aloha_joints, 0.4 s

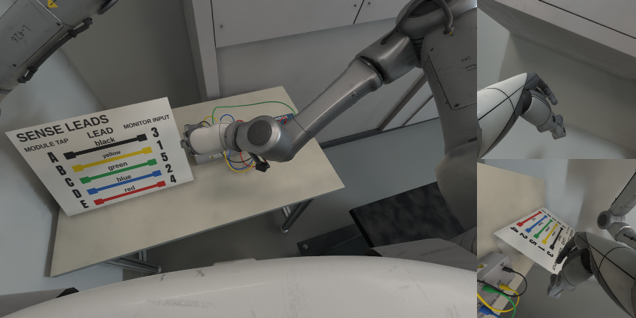R joints 85 43 -118 129 -28 -48 48, 500 55 242, 82 23 -52, -27 96 0, 14, tips 16 29 122, 18 72 124, 7 47 80, -11 44 71. L joints 65 47 -38 119 11 -103 33, 704 249 548, 51 50 -70, -85 18 -49, 13, tips 16 -30 122, 18 -71 124, 6 -47 80, -11 -44 71. Torso joints 862. Base. Head -7 58. Camera 125 -8 696, 52 -6 -85, -12 -99 0
[1.128, 0.815, -0.670, 2.077, 0.186, -1.798, 0.583, 0.13, 0.016, -0.030, 0.122, 0.018, -0.071, 0.124, 0.006, -0.047, 0.080, -0.011, -0.044, 0.071, 1.489, 0.746, -2.058, 2.250, -0.487, -0.836, 0.830, 0.13, 0.016, 0.029, 0.122, 0.018, 0.072, 0.124, 0.007, 0.047, 0.080, -0.011, 0.044, 0.071, 0.862, 0.000, 0.000, 0.000, -0.117, 1.012]

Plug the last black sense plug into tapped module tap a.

[1.127, 0.814, -0.670, 2.076, 0.186, -1.796, 0.583, 0.13, 0.016, -0.029, 0.122, 0.018, -0.071, 0.124, 0.007, -0.047, 0.080, -0.011, -0.044, 0.071, 1.547, 0.770, -2.062, 2.322, -0.440, -0.866, 0.821, 0.13, 0.016, 0.029, 0.122, 0.017, 0.072, 0.123, 0.007, 0.047, 0.081, -0.011, 0.044, 0.071, 0.863, 0.000, 0.000, 0.000, -0.116, 1.012]
